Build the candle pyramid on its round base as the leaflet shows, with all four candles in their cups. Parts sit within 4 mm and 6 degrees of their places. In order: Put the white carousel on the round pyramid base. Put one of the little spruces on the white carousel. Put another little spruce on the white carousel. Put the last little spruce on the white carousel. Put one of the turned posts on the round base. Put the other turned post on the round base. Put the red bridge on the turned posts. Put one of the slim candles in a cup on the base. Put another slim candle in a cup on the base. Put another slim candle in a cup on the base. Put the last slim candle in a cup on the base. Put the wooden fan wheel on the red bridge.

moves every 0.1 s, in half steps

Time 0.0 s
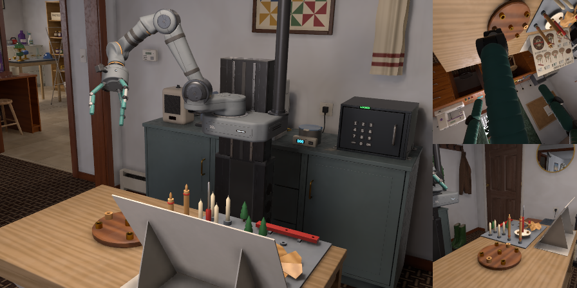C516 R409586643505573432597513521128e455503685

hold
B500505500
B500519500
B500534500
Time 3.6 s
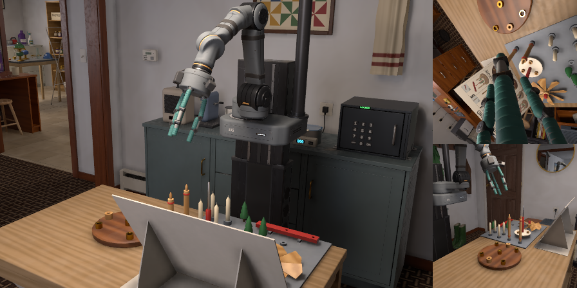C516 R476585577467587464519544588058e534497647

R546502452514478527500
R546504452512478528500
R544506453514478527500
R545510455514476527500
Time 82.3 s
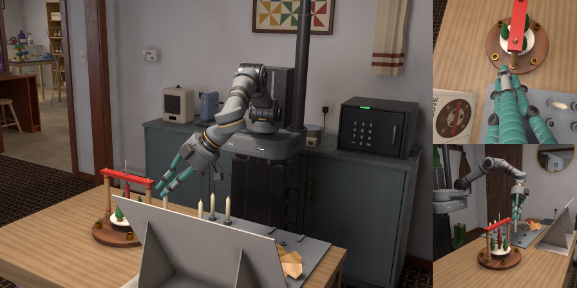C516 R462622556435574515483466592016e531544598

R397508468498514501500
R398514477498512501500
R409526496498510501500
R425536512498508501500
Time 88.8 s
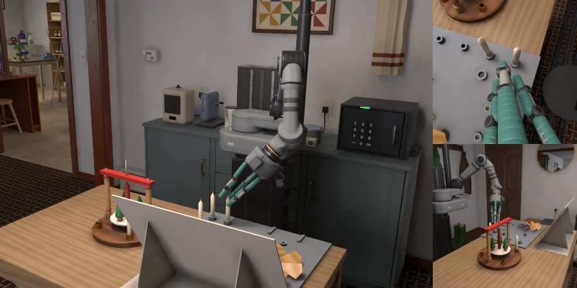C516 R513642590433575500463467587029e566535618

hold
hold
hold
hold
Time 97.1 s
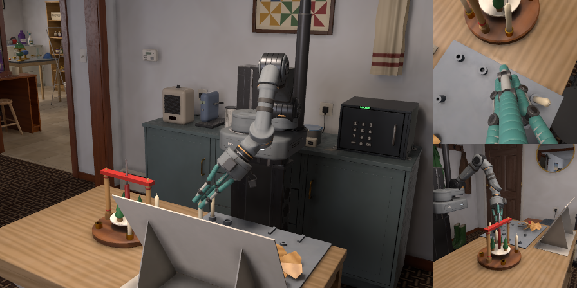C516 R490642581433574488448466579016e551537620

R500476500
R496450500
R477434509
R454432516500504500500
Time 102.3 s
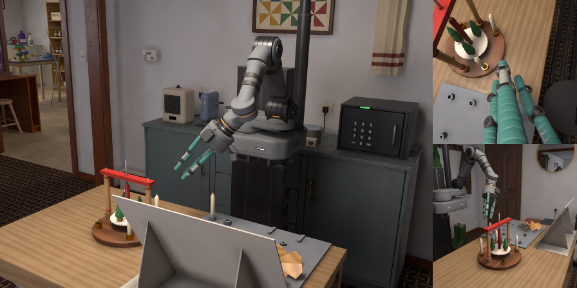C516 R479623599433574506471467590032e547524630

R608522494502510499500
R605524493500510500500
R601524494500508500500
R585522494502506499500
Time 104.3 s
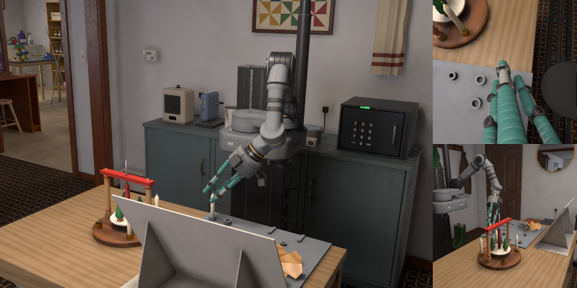C516 R500642598434575511479467592032e557536618

R500500500
hold
hold
hold
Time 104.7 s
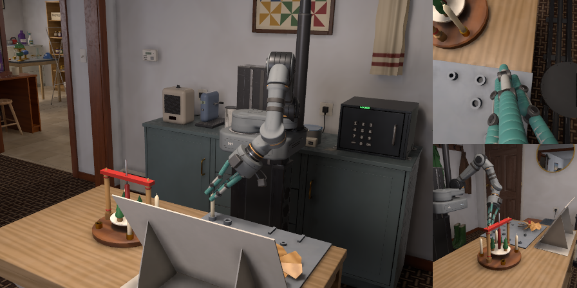C516 R500642598434575512479467592017e557536618

hold
hold
hold
hold
hold
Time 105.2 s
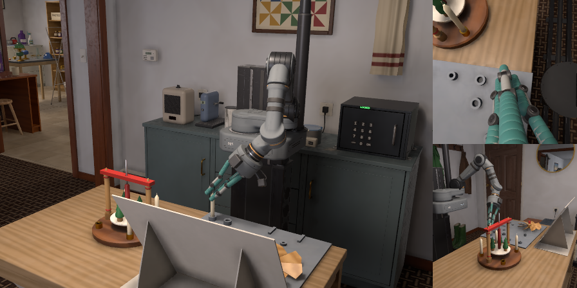C516 R500642598434575512479467592016e557536618

R500478500
R497452499
R483432494
R465422488501502502500
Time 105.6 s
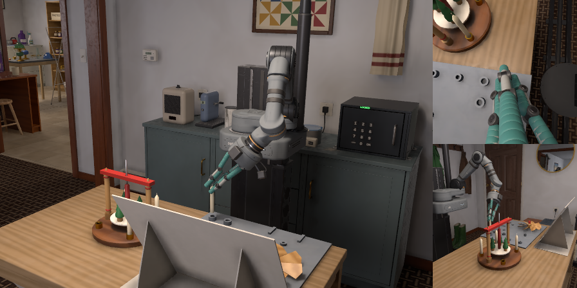C516 R499633597434575511478467592016e557530622

R446422479501504502500
R433424472500506500500
R427428471500508500500
R423432469500508500500
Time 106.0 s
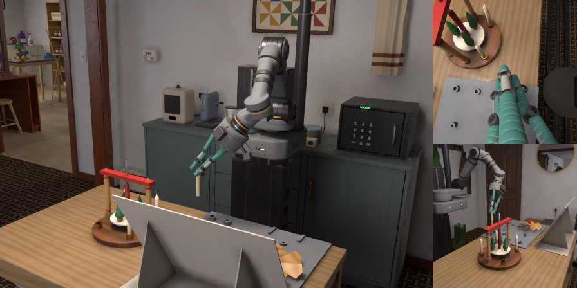C516 R486616593435575515482467593016e550524625

R422434467499508503500
R421436465499508503500
R420438463499508503500
R419442465501508502500
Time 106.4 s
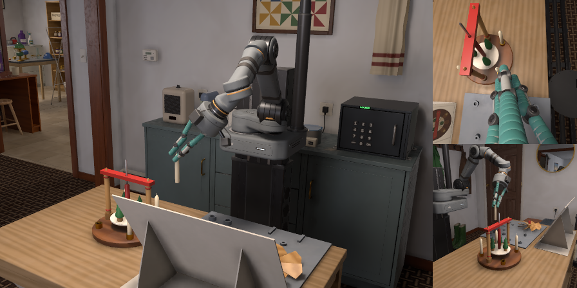C516 R469602586436575519489467594016e540524621

R413446463501508502500
R409452461498508501500
R407462460498508501500
R403474462499508503500
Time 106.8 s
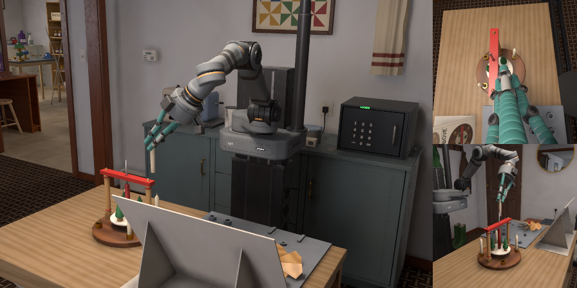C516 R453593579438575523494467594016e525529612

R400490461499508503500
R400508464499508503500
R401532475499506503500
R407552485499506503500
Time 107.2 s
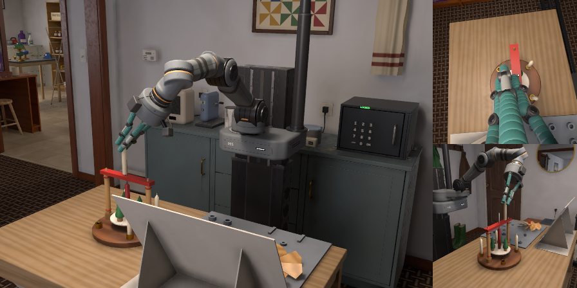C516 R430593571440575528502467594016e505542601

R421568496499506503500
R431580501498508501500
R443590506498506501500
R453596511498506501500
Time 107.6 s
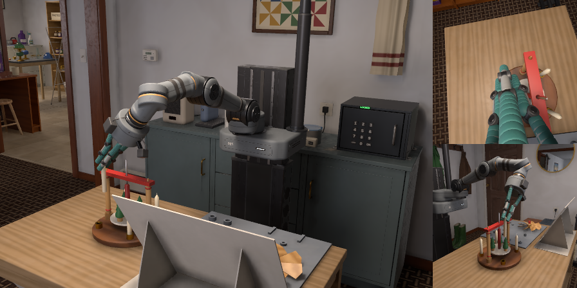C516 R415610572442575531507467594016e492556597

R465596511
R476592510498502501500
R486574504
R496552500
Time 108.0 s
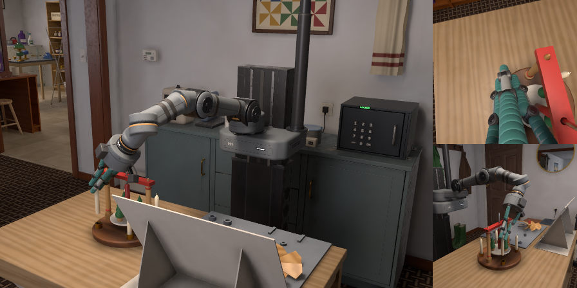C516 R410627574442575533510467594016e488566597

R502526499
hold
R500500500
hold
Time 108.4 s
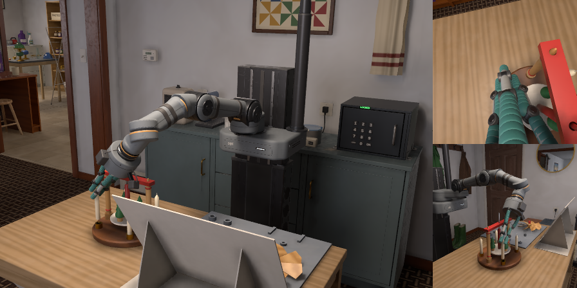C516 R410631574442575532509467594016e488567597

R500504500
R502512499
R502520499499498498500
R500522500
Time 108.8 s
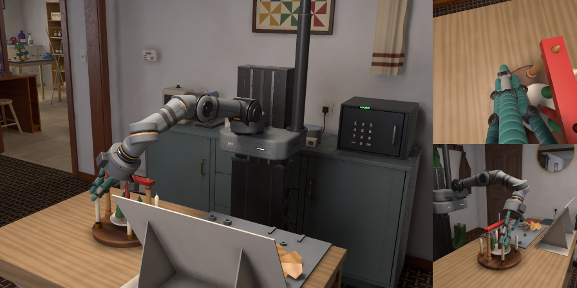C516 R410633574442575532509467594016e488568596

R500522500
R500524500e500522496
R499522498
R500514500
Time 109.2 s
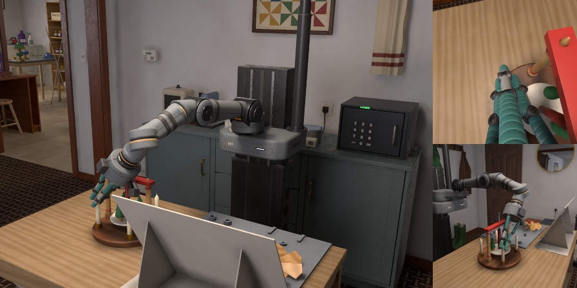C516 R409639574442575531508467594016e488571596

hold
hold
hold
R500504500500502500516
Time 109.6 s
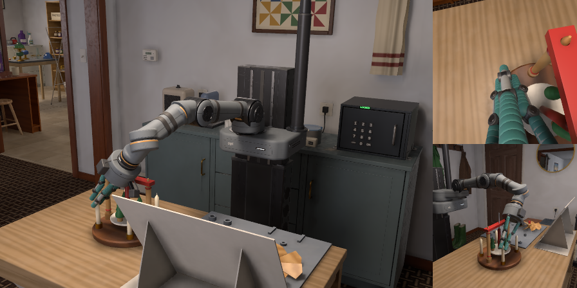C516 R410639574442575531508468594016e489571596

hold
R500504500
hold
hold
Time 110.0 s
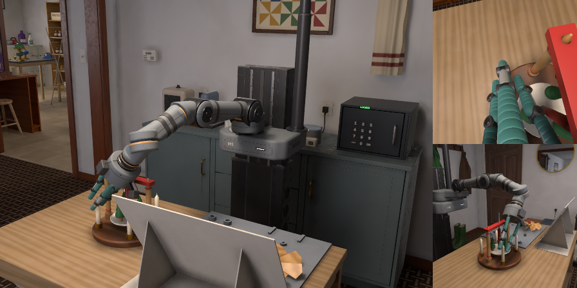C516 R410639574442575531509468594032e488572596

hold
R507492496
R519474489
R528460481
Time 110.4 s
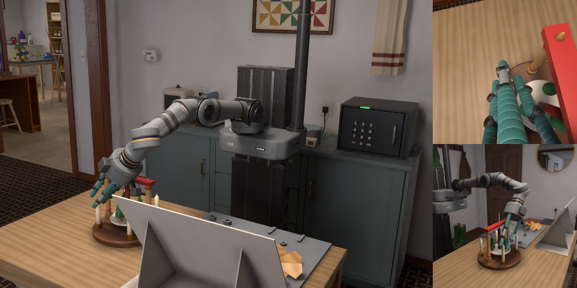C516 R412636572442575531509468594032e490570596

R532456476500498500500
R531454466498498497512
R537450445495496491500
R546454436488492488500
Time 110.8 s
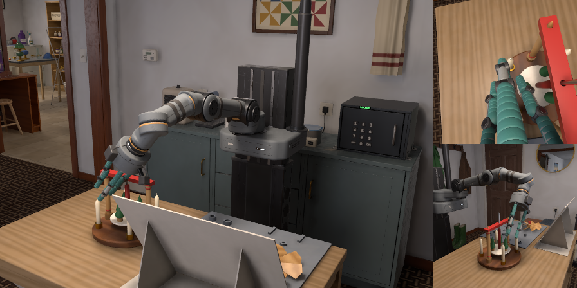C516 R420626563444578527505471595044e492566593

R558468438484488484500
R571478444480486482500
R577488454479486480500
R581498464479486480500e552450521
